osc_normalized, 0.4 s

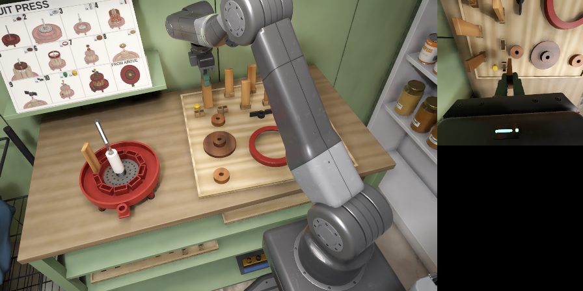R 687 139 185, 0 -1 -100, -100 0 0, 11. Base. Camera -163 300 833, 64 -14 -75, -27 -96 -5

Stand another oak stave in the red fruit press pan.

[-0.239, 0.645, 0.143, 0.001, -0.001, 0.285, 1.00, 0.000, 0.000, 0.000]
